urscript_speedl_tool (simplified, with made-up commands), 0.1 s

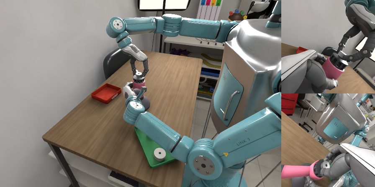R -6 346 639, 0 100 0, 89 0 -46, 20, tips 15 28 125, 24 63 125, 6 63 126. L -6 425 639, 53 22 82, 84 0 -55, 52, tips 15 -14 124, 21 -81 125, 4 -81 125. Base. Camera 541, 0 59 81, 100 0 0

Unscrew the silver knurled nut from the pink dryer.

right: speedl(in_tool([-0.002, 0.003, 0.002, -0.01, -0.01, 0.04]), a=5)
right: rq_move(199)
right: set_thumb([0.005, -0.030, 0.005])
right: set_index([0.000, 0.015, 0.000])
right: set_middle([0.000, 0.020, 0.005])
left: speedl(in_tool([0.000, 0.000, 0.000, 0.00, 0.00, 0.00]), a=5)
left: rq_move(156)
left: set_thumb([0.000, 0.000, 0.000])
left: set_index([0.000, 0.000, 0.000])
left: set_middle([0.000, 0.000, 0.000])
set_base([0.000, 0.000, 0.00])
